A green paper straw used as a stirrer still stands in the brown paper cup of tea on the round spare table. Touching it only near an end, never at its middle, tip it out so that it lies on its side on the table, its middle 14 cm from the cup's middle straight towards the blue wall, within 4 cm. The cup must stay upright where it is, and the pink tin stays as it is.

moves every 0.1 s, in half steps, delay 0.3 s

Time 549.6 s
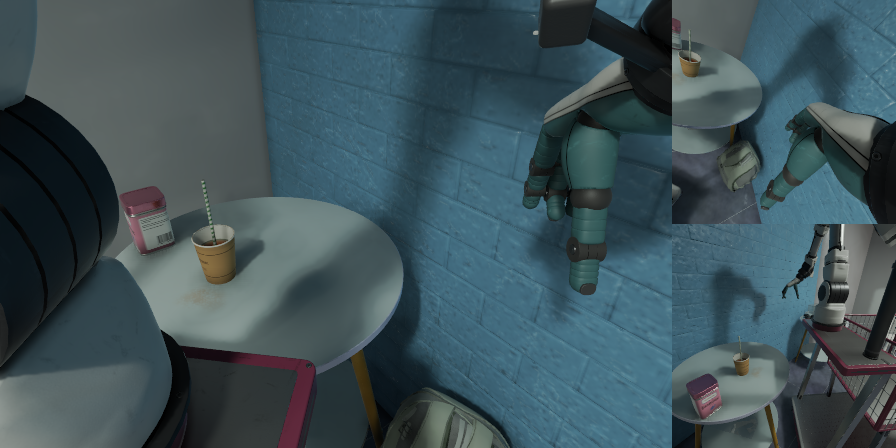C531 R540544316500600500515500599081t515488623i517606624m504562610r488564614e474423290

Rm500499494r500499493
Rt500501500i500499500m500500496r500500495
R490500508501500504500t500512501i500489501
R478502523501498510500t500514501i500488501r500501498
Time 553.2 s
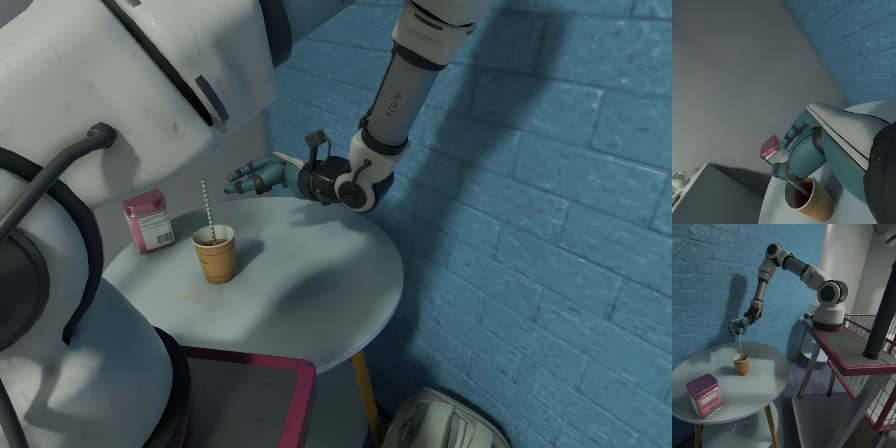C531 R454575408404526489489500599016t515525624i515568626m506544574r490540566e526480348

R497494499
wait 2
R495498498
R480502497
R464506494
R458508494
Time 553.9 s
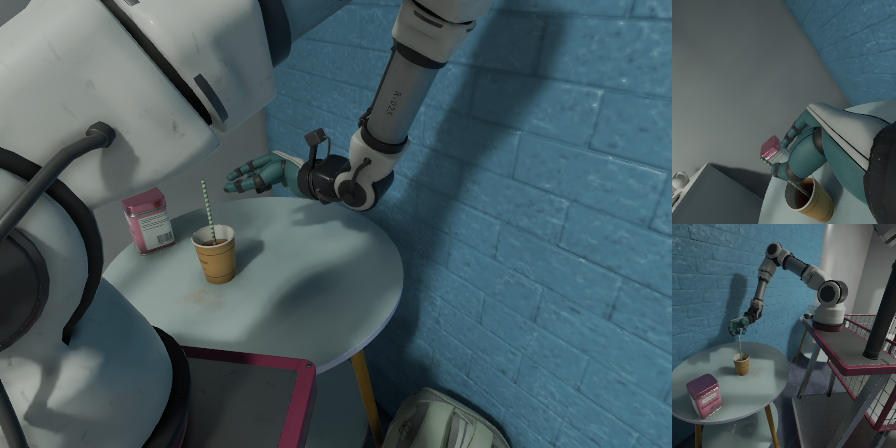C531 R454574408404526489489500599016t515525624i515568626m506544574r490540566e526479348

R458508496
R466506495
R475502496
R486500496
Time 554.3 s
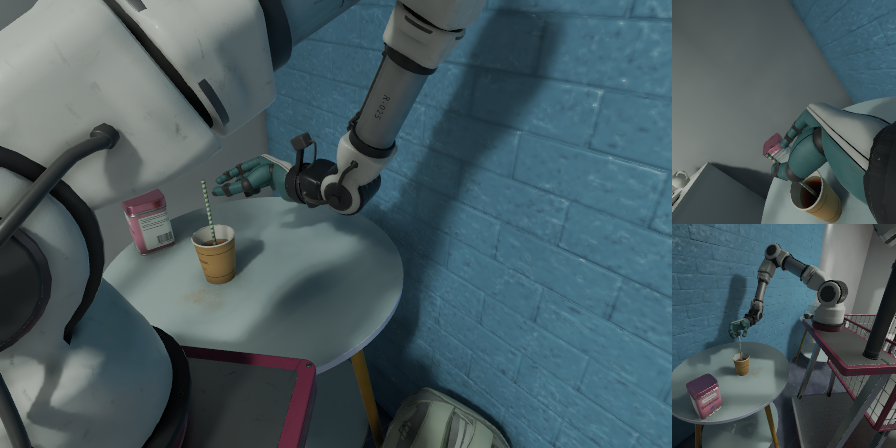C531 R447576408404526489489500599016t515525624i515568626m506544574r490540566e525482350

hold
hold
hold
Rt500506500i500495500
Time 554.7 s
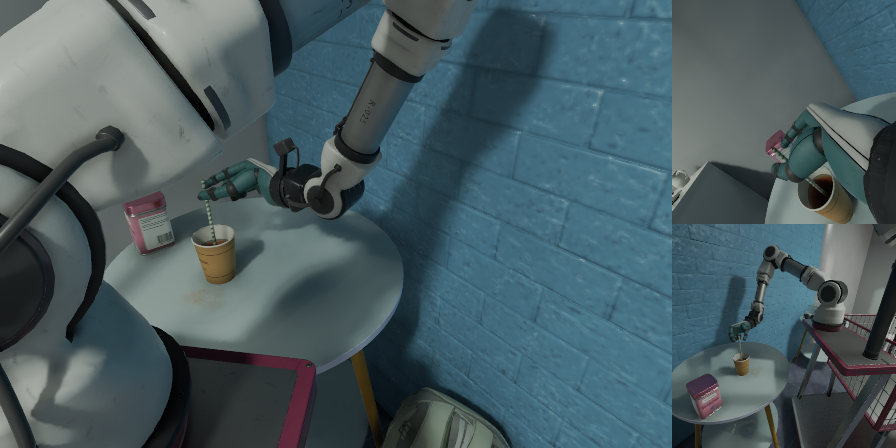C531 R443577407404526489489500599016t515525624i515568626m506544574r490540566e525483351

R500496500
Ri500495500
Rt500505500i500494500
Rt499504500i500494500
Rt500504500i501494500
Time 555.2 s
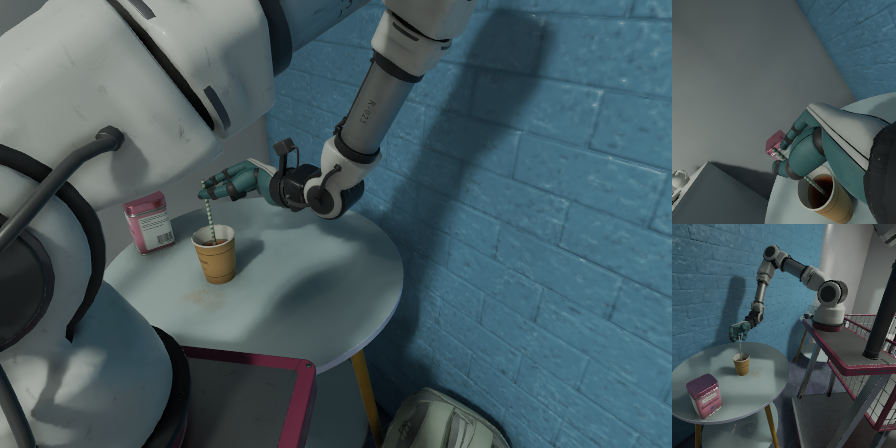C531 R443577407404526489489500599008t515531624i516563626m506544574r490540566e525483351

Rt500505500i501494500
Rt500505500i501494500
Rt500505500i501494500
Rt500502499i500497499
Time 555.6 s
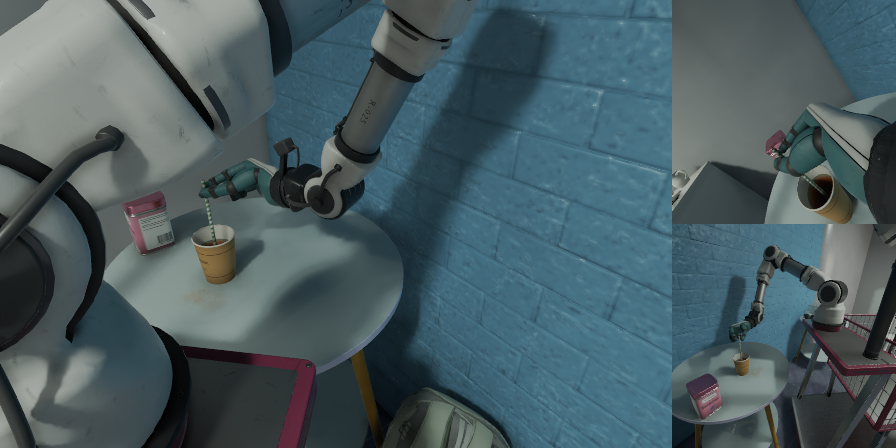C531 R443577407404526489489500599000t515535625i516556626m506544574r490540566e525483351

Rt500503498i500496498m500500498r500500498
Rm500500497
Rr500500497
Rm500500498r500501498
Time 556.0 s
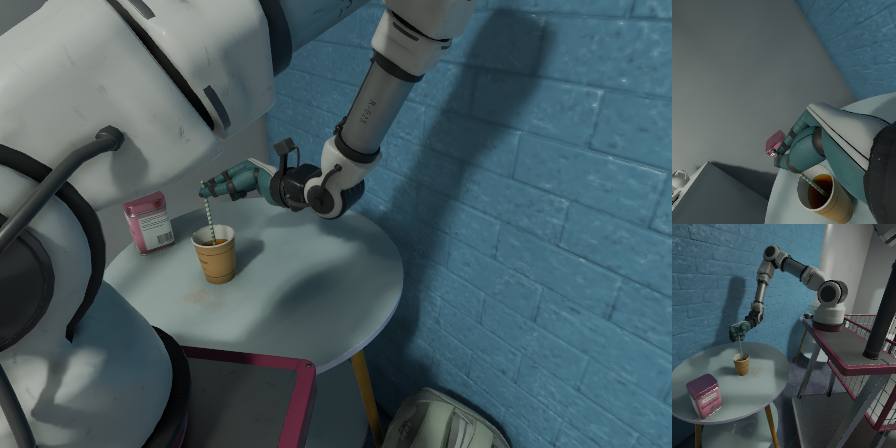C531 R443577407404526489489500599000t515537625i516554626m506544574r490540566e525483351

hold
hold
R496480499
R494460500499502498500
R487440505495506493500
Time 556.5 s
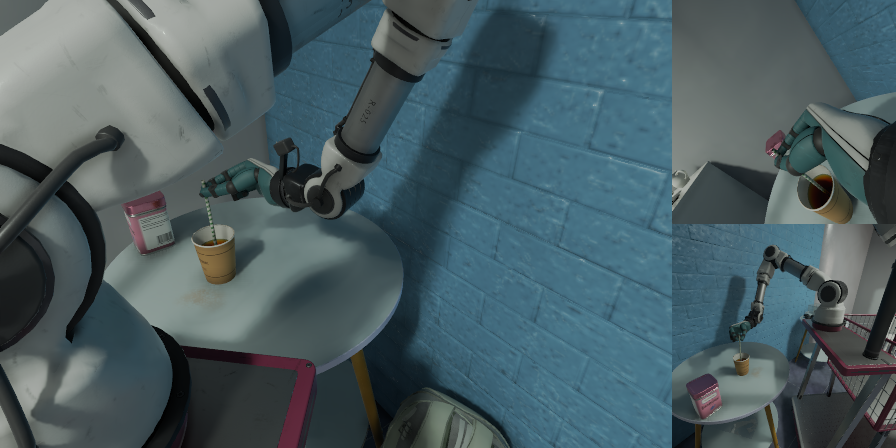C531 R443577407404526489489500599000t515536624i516554626m506544571r490541563e525483351

R480426509492510488500
R469422515488514483500
R467426520487516481500
R467440520487516481500
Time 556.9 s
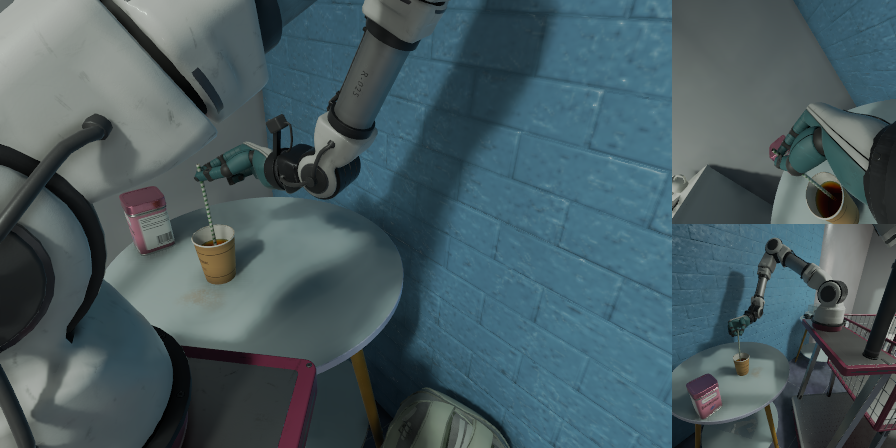C531 R441568408405529491492502600000t515536624i516554626m506544571r490541563e522475349

R471452519487516481500
R476466515488512485500
R483478512492508490500
R491488505
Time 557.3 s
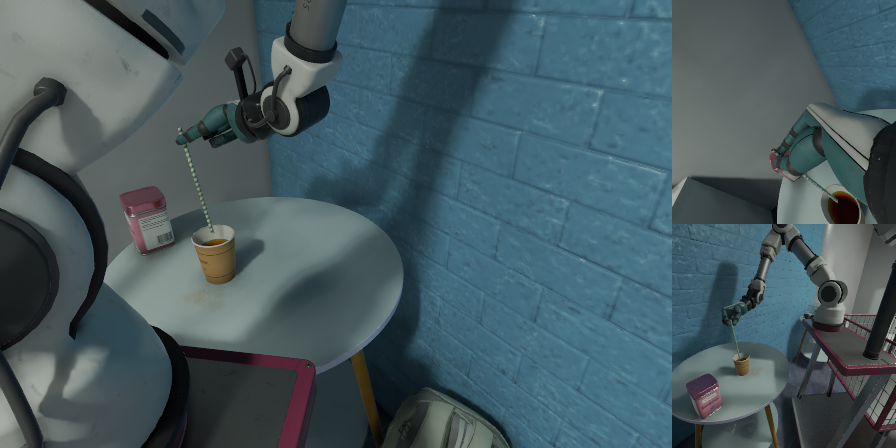C531 R435554414410543499506514599000t515537624i516554625m506544571r490541563e503450342

R494494502499502498500
hold
hold
R505496502498504494500
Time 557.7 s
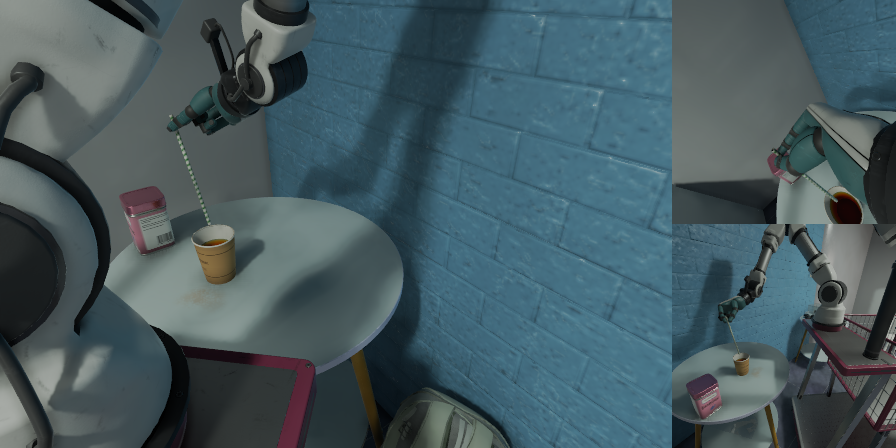C531 R433551415411546501510517598000t515537624i516554625m506544571r490541563e497445340

R511496507493510487500
R515496514487514481500
R520500521484518478500
R523502524483520476500
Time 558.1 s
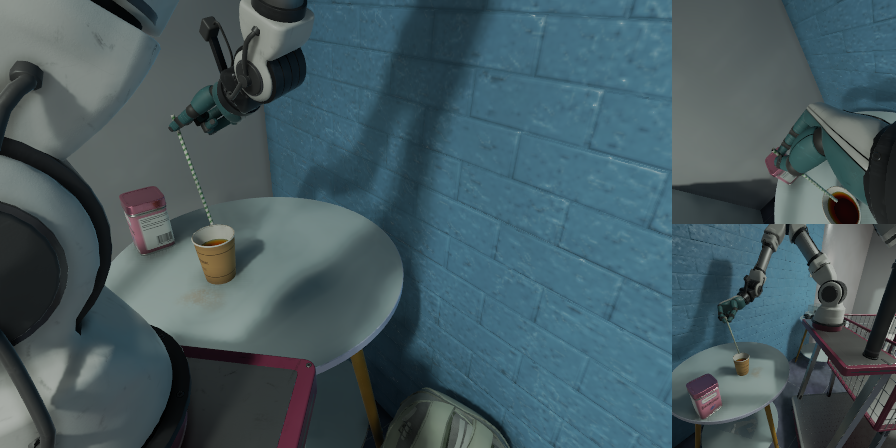C531 R434551417414550503514519597000t515537624i516554625m506544571r490541563e494443339

R523504522482522474500
R523506524482522472500
R524510525482522472500
R524514525482522472500
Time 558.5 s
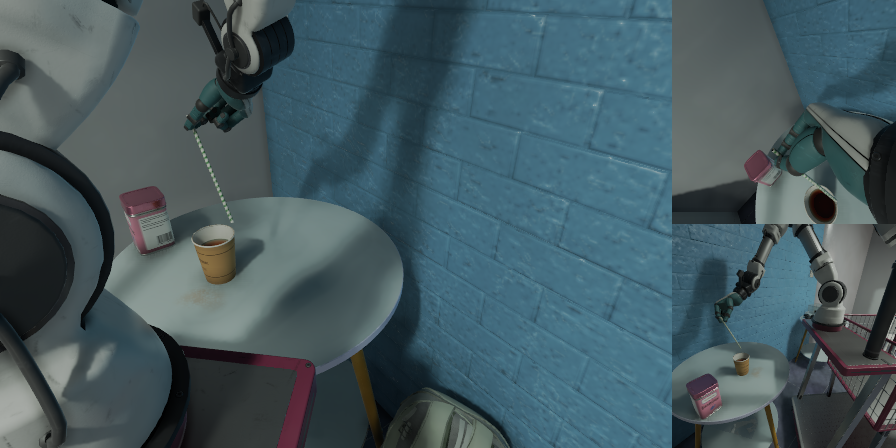C531 R440553422424564507532527591000t515537624i516554625m506544571r490541563e485438337

R523516524482520472500
R523520524482520472500
R523524524482522472500
R521526524482522472500
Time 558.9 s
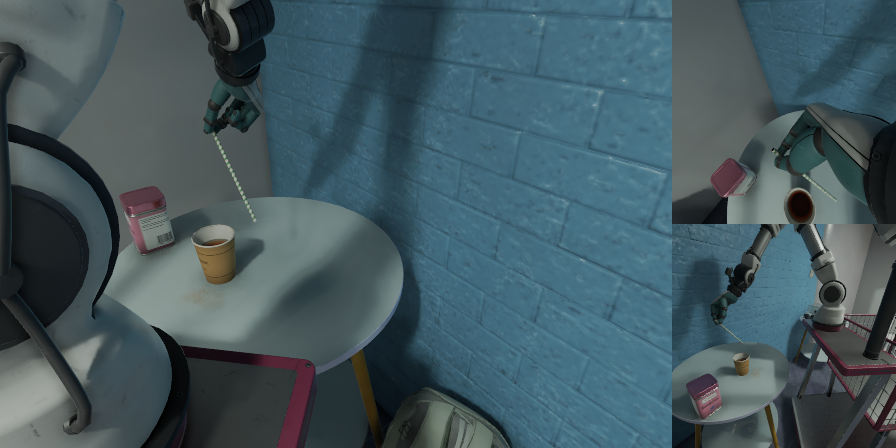C531 R446557427439579508551531580000t515537624i516554625m506544571r490541563e477436339

R522528526482522472500
R522532526482522472500e459524551
R519534525482522472500e460530554
R519538523482522472500e464538559
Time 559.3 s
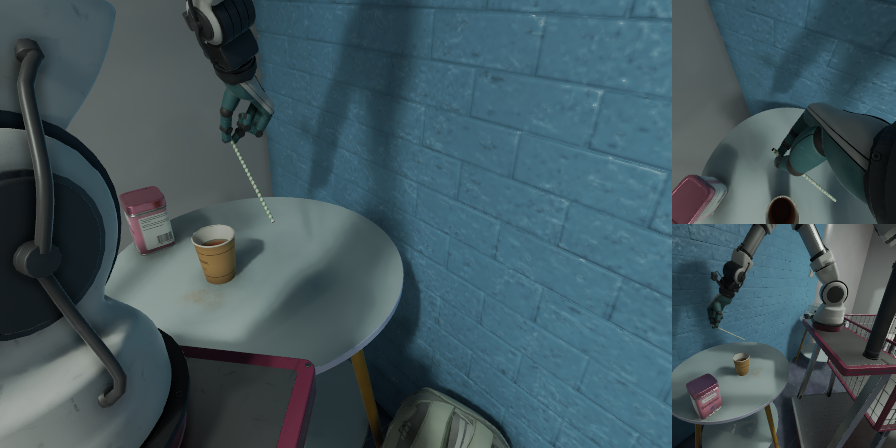C531 R452564433456590505569530566000t515537624i516554625m506544571r490541563e468438347

R518542521482520474500
R516544520482520474500
R516548522482522472500
R514550521482522472500
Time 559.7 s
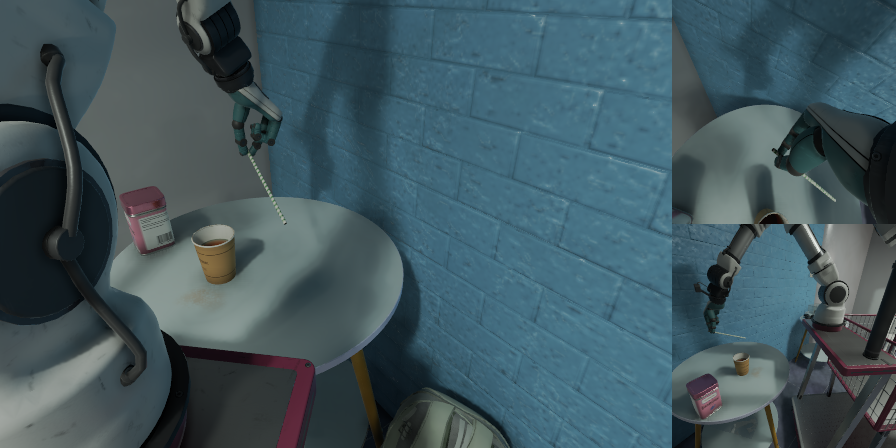C531 R457572438474596498583524550000t515537624i516554625m506544571r490541563e461446359

R515556518482520472500t501503500m500500499
R516568520482520472500
R516578522482520474500
R515582518486516479500
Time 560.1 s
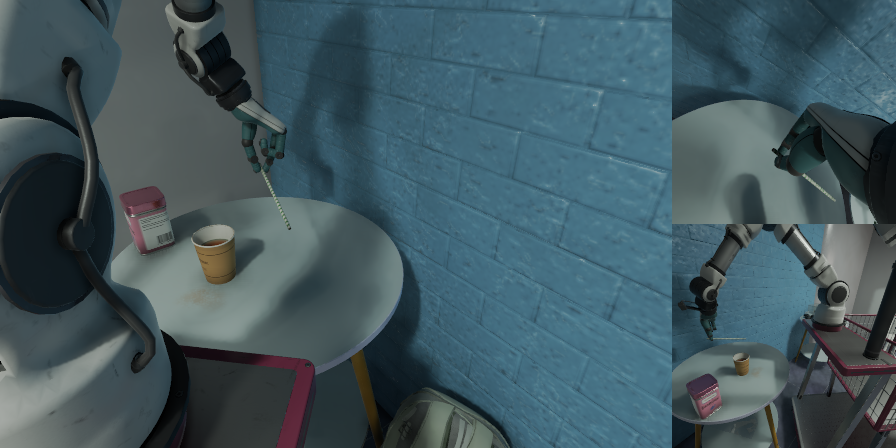C531 R462584442492599486593513533000t515536624i516554625m506544571r490541563e454459373

R513586512491512486500
R507578508495506491500e482580538
R506566506e484562527
R503554503
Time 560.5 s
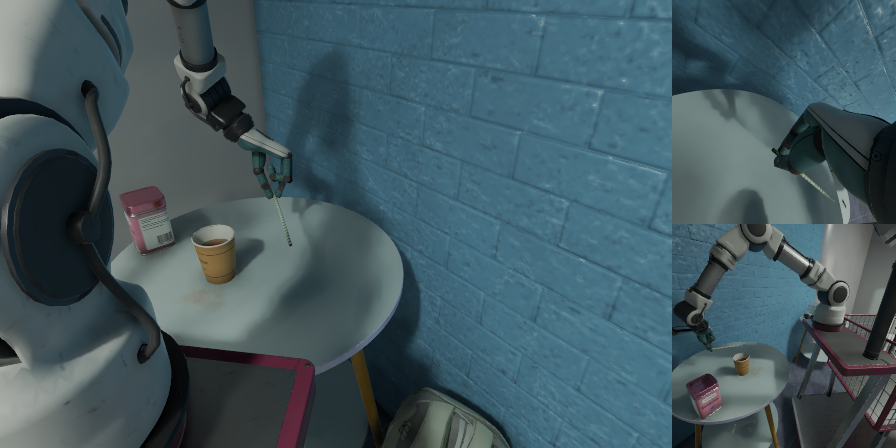C531 R466602445504597476598501521000t515536625i516554625m506544570r490541563e450480386

R503544501
R500530500502502499500
R499520498
R499510498500500500500
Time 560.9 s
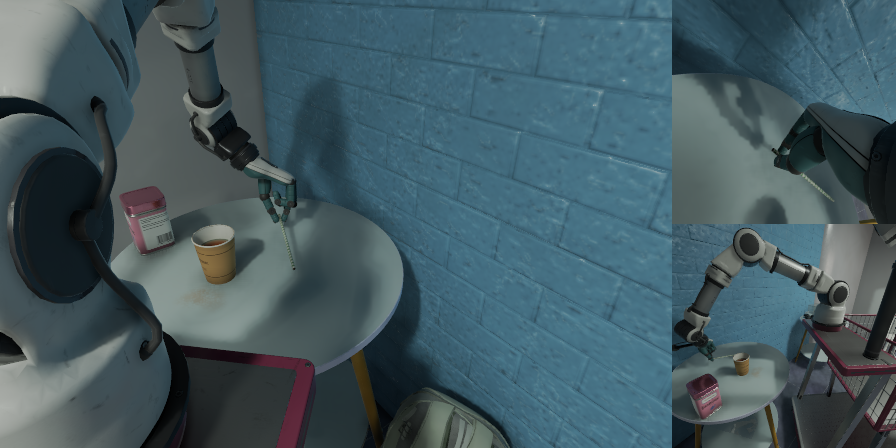C531 R467615446505597475598500520000t515536625i516554625m506544570r490541563e448491391

hold
hold
hold
Rt500502500i500499500
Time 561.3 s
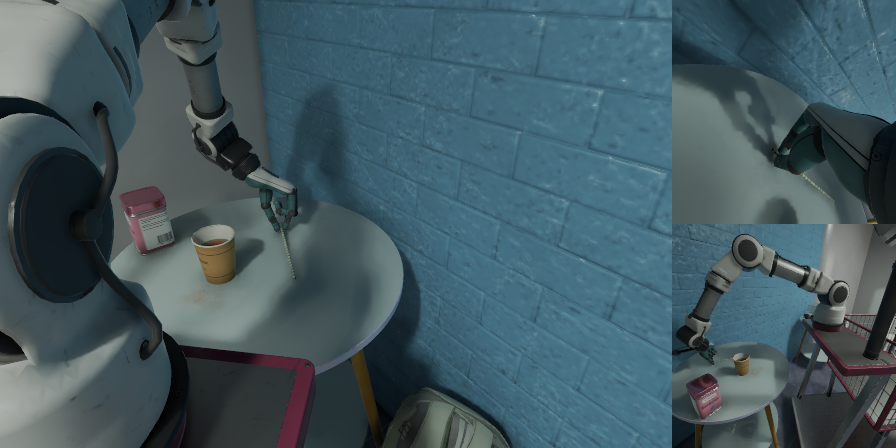C531 R467618447505597475598500519000t515536625i516554625m506544570r490541563e447493392

Rt500501500i500499500
Rt500498500i500502500
Rt500495500i500504500
R499498498t500489499i499512499m500500501r500500501
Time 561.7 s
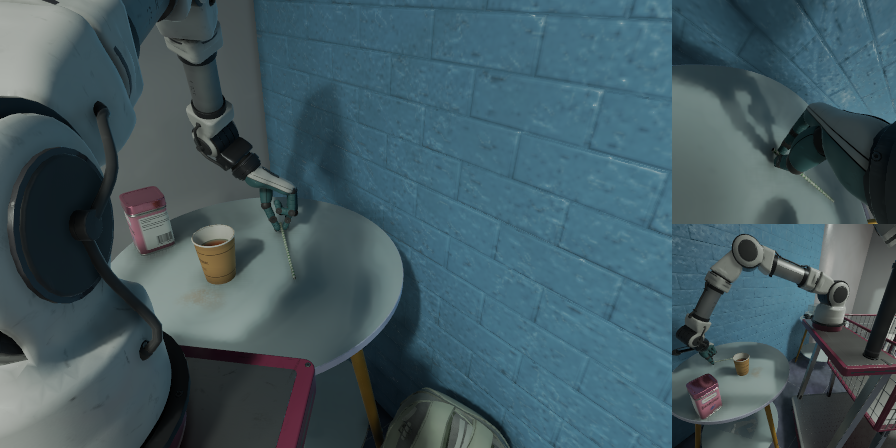C531 R467618447505597475598500519000t515536625i516554626m506544570r490541563e448493392

Rt500491500i499512500m500500502r500499502
Rt500495500i499508500m500500502
Rt500499500m500500502r500499502
Rm500500502
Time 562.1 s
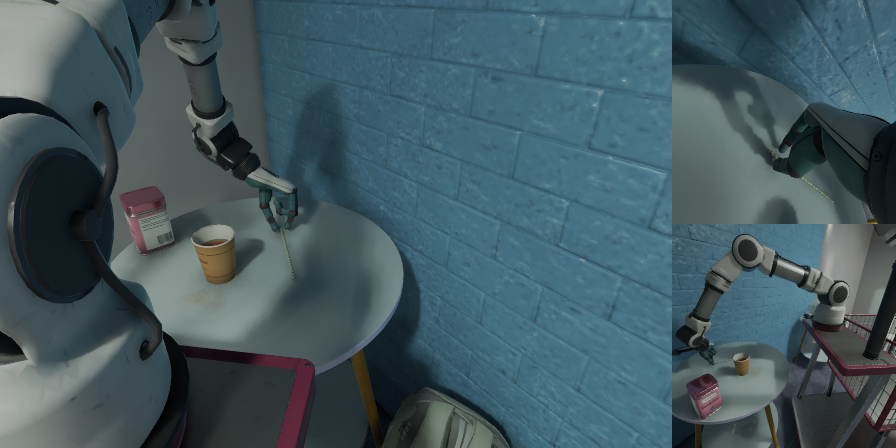C531 R467618447505597475598500519011t515528625i516564625m506544571r490541564e448493392

Rr500500501
R499486498
R499468498m500500501
R498444501
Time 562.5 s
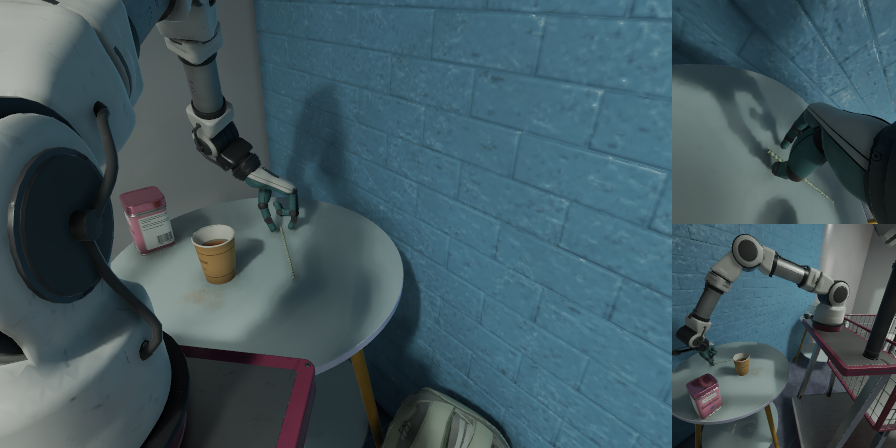C531 R467618447505597475598500519014t515527625i515566626m506544573r490540566e448493392

R498426501
R498412501
R498406501
R499408503
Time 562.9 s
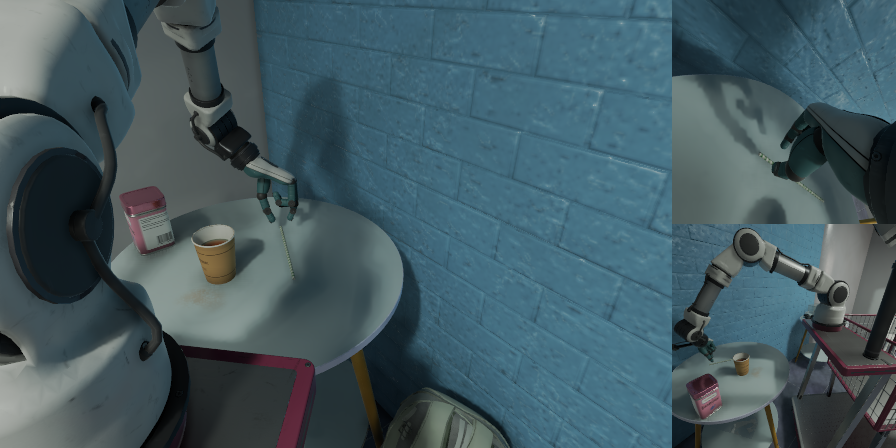C531 R467608447505597475598500519014t515527625i515566626m506544574r490540566e449486389

R499422503e498458477
R499438503
R496452501
R500470500
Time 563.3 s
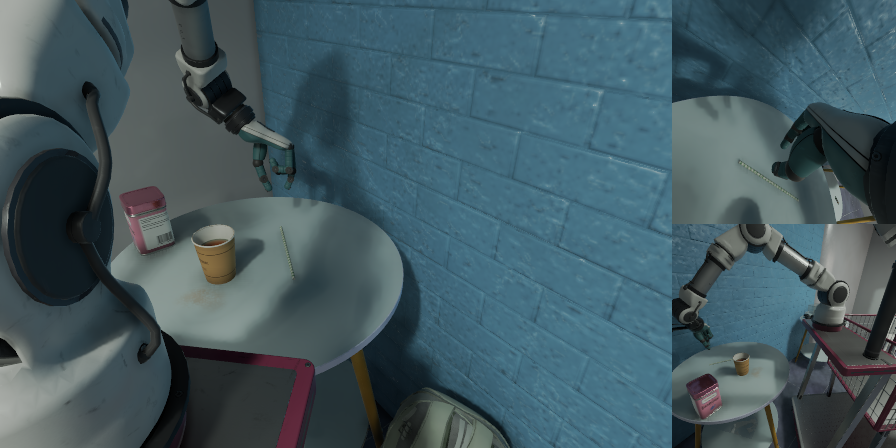C531 R467592447505597475598500520014t515527625i515566626m506544574r490540566e450476384

hold
R499494498
hold
hold
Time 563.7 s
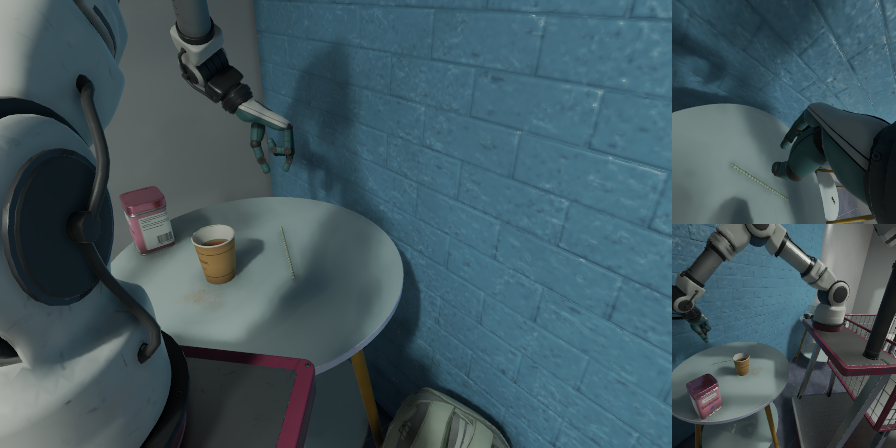C531 R466584448505597475598500519014t515527625i515566626m506544574r490540566e450470381

hold
hold
hold
hold
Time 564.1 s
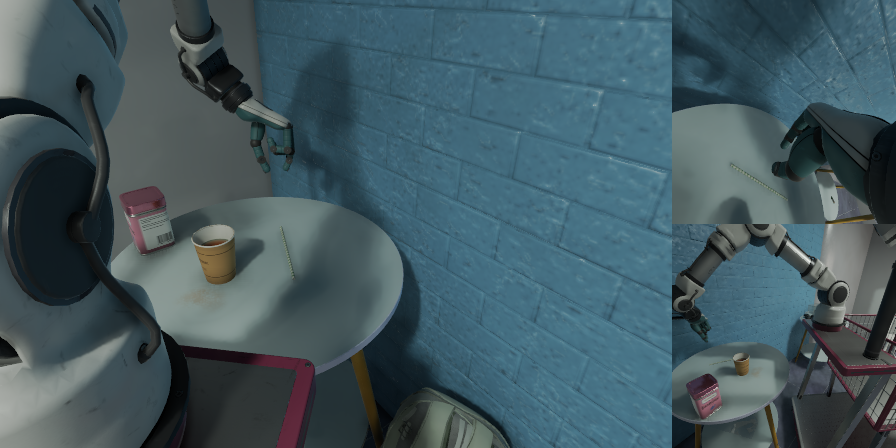C531 R466583448505597475598500519014t515527625i515566626m506544574r490540566e450470381

hold
hold
hold
hold
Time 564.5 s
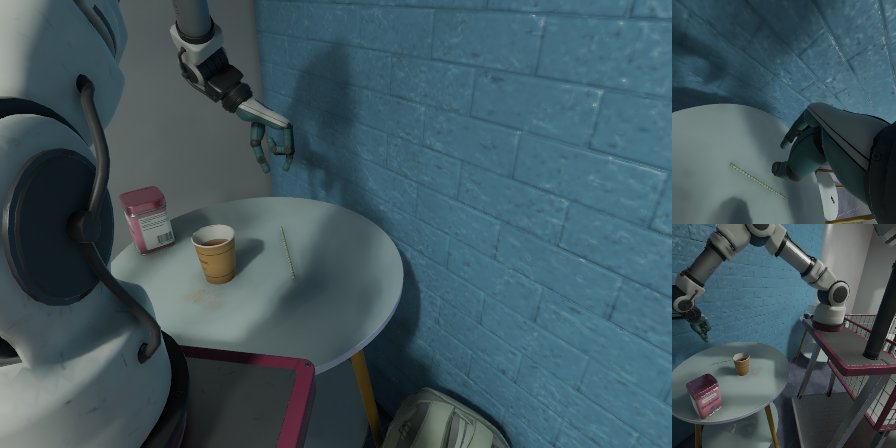C531 R466583448505597475598500519014t515527625i515566626m506544574r490540566e450470381

hold
hold
hold
hold
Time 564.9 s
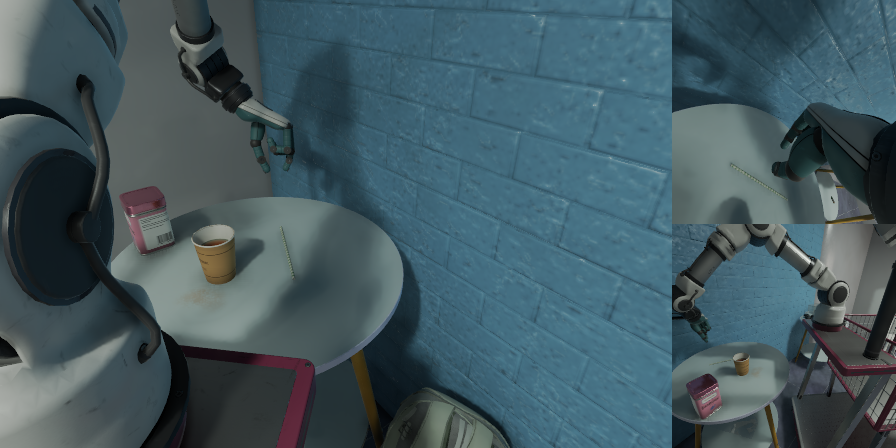C531 R466583448505597475598500519014t515527625i515566626m506544574r490540566e450470381

hold
hold
hold
hold
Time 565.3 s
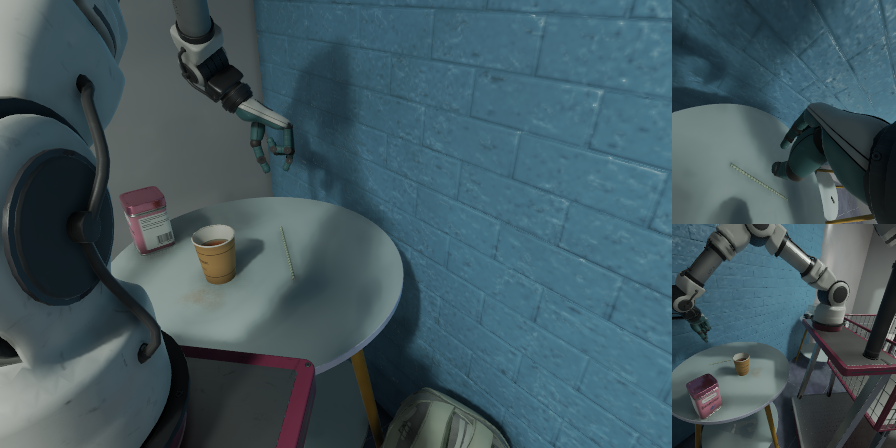C531 R466583448505597475598500519014t515527625i515566626m506544574r490540566e450470381

done
